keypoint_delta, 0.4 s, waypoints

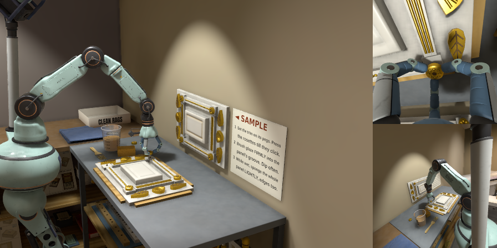R -181 701 1894, 5 100 -3, 26 2 97, 30, tips 0 -24 132, 20 11 132, -20 11 133. Base. Camera 755, 0 27 96, 100 -1 0

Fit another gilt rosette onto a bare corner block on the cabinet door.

R500500495503500513496500484t500503499i497498499m503498499 B500500500
